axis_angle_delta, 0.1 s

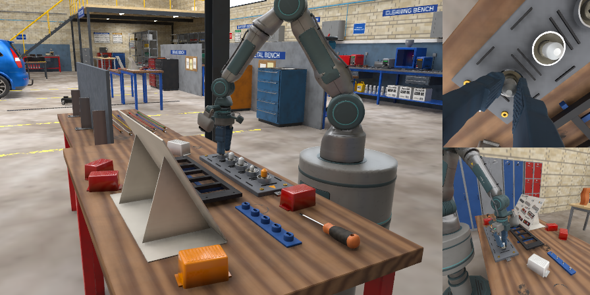R 333 -342 912, 3 1 -100, 90 44 3, 19. Base. Camera 1073 883 1301, -50 -83 -25, -86 51 1

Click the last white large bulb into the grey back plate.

position: 0.1 0.0 0.2; rotation: 0.97 0.25 0.06 0.1; gripper: 4.0
base: 0.0 0.0 0.0
